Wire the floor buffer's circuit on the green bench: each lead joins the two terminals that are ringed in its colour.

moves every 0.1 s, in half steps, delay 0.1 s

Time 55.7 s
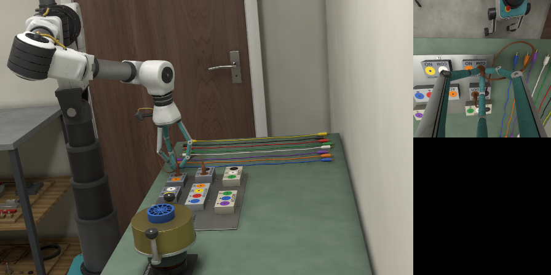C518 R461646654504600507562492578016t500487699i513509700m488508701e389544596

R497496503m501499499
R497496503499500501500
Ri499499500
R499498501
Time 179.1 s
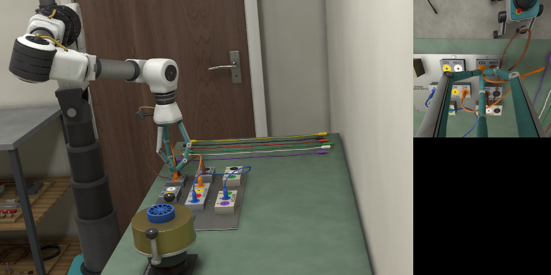C518 R459645645500600500562500578003t500493699i508505700m493504699e386545596

hold
Ri482489492
R497504500
R496506499
R494512497
R493516499
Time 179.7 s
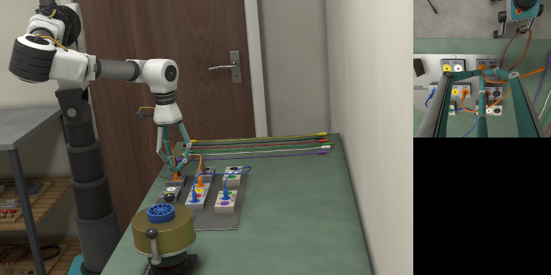C518 R459646645501600500562500578003t500493699i508505699m493504699e386545596

R493520499
R494522500
R494520500
R494516503
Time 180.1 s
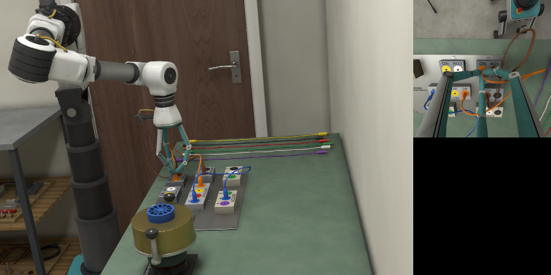C518 R459647645501600500562499578003t500493699i508505699m493504699e386546596

hold
hold
R496508502
R494504500t500508497i488493495m511494496
R496502502t500498499i499499498m501500499
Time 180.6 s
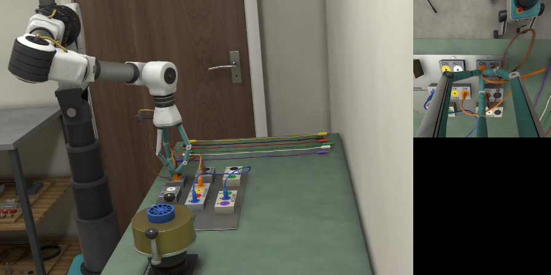C518 R459647645501600500562499578003t500493699i507505699m493504699e386546596

R496496502t500491501i506503501m493504501
R494476503t500490501i508504501m492505501
R496446502t500492501i508504501m492505501
R497400503t500497500i503502500m497502500
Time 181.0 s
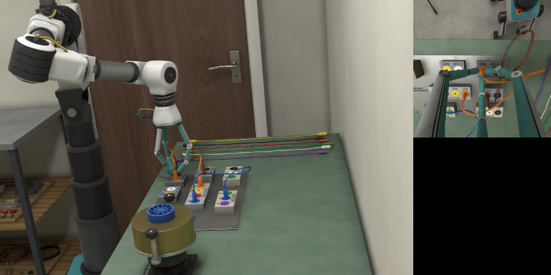C518 R459646644500600500562500578019t500484699i514508700m486508699e386545596

R497366506499502501500
R502348518495510506500
R509354538488522513500e555488505
R518388569481534521500e618500519
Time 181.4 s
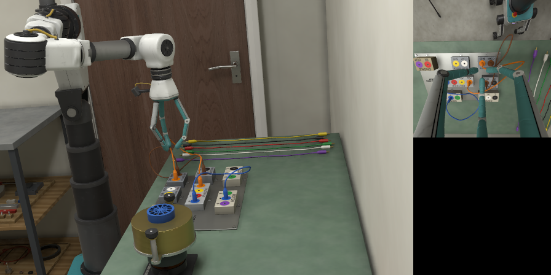C518 R459624646499600499565502576023t500482699i515509699m484509699e383542595

R527430598476544526500e672504541
R533476615473550532500e692512560
R533506618473554535500
R533524615476556538500
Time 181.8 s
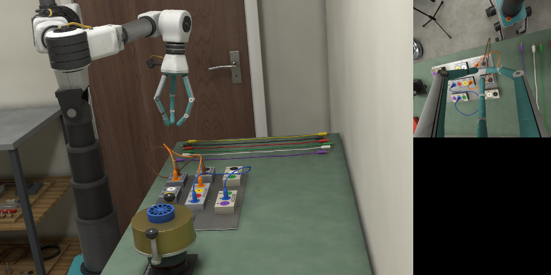C518 R462614660482598488580522557023t500482699i515509699m484509699e408542601

R529536611480558539500e648512596
R528544605483558542500e628498597
R529554598488560543500e607492591
R528568588492558541500
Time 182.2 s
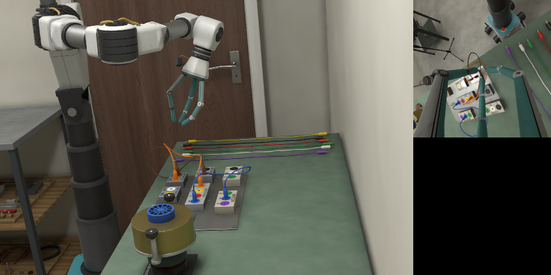C518 R466619678455588487585547525023t500482699i515509699m484509699e436544617

R526580578495558541500
R521592568499554540500
R518602557501550537500
R512602546504542528500
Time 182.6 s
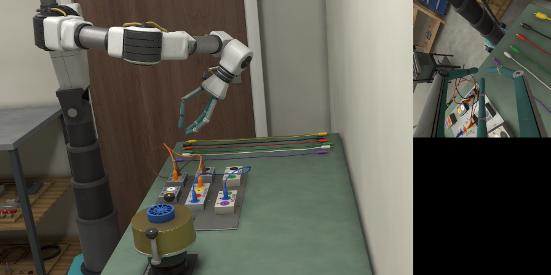C518 R469632692433574503574567496023t500482699i515509699m484509699e449550632

R508594535504532520500
R504574525502520513500
R502554518502512507500
R500530511
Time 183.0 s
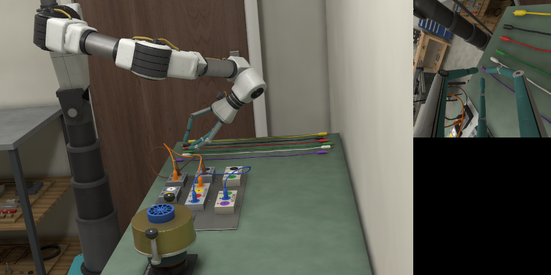C518 R470647699425564517563577485023t500482699i515509699m484509699e453562640

R499512507
hold
hold
hold
R483504501498492496500e498494496
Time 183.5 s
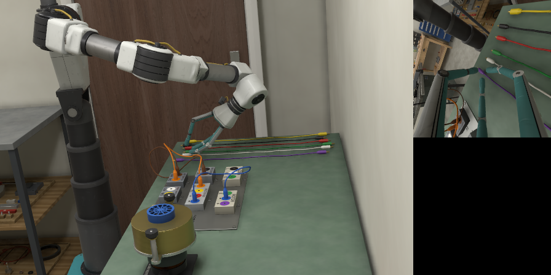C518 R470650700425564519562577485023t500482699i515509699m484509699e453564642

R467512500498484493500e494496492
R452524499498476487500e492498488
R448530501498474487500
R459536500498480490500
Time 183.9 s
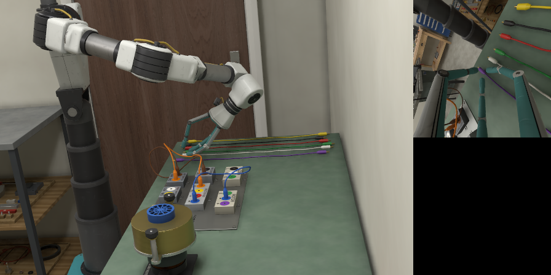C518 R467652699426566513565575489023t500482699i515509699m484509699e453564641

R475534501500488494500
R489524500
hold
hold
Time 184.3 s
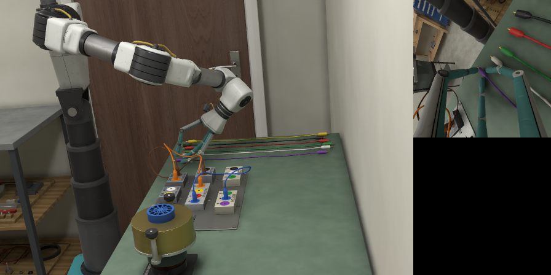C518 R462658699428570506569572495021t500482699i515507699m485507699e452565640

Rm500503501
Ri501504501
Ri501505502m500505502
Rt500502500i485495496m515495496
Ri484495496
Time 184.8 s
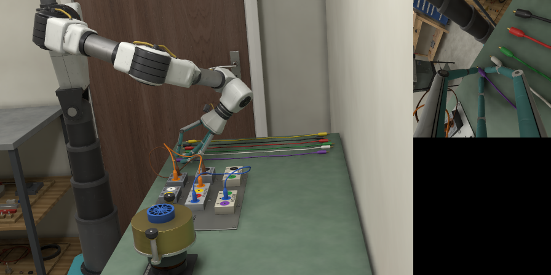C518 R462658699429570506570572495019t500482699i514506699m486506699e452565640

Ri489496496m510496496
Ri492499498m509500498
Ri492500498
hold
